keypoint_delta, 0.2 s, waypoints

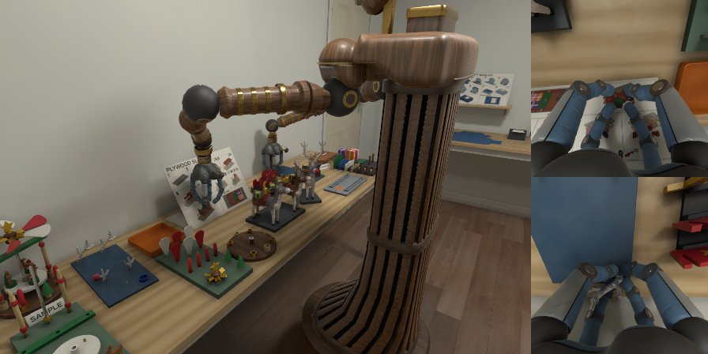R 35 680 1934, 0 100 0, -99 0 -13, 13, tips 0 -17 180, 17 0 180, 0 16 180, -16 0 179. L -266 599 1296, 1 100 0, 4 0 -100, 34, tips 0 27 178, 27 0 179, 0 -26 178, -26 0 179. Base. Camera 711, -1 35 93, 100 2 0

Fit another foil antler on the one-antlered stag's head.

R500500500488501498513501502t500507496i491500496m500491495r506500496 L500500500501500496500500505t500500500i500500500m500500500r500500500 B500500500
